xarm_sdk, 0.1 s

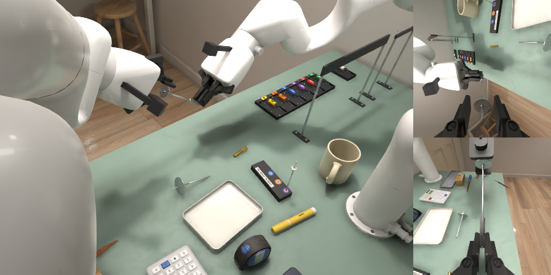R 488 -139 176, -8 82 -57, 100 9 -1, 8. L 477 -8 253, 6 -77 -64, 2 64 -77, 38. Camera -14 264 668, 54 -45 -71, -61 -79 4
right.set_servo_cartesian([487.9, -139.4, 175.6, -179.5, -55.0, 94.8])
right.set_gripper_position(73)
left.set_servo_cartesian([477.3, -8.0, 253.0, -129.9, 2.9, -178.1])
left.set_gripper_position(359)

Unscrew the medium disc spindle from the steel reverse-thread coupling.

right.set_servo_cartesian([487.8, -139.3, 175.7, -179.4, -55.1, 94.8])
right.set_gripper_position(5)
left.set_servo_cartesian([477.4, -7.9, 253.0, -129.9, 3.0, -177.9])
left.set_gripper_position(0)
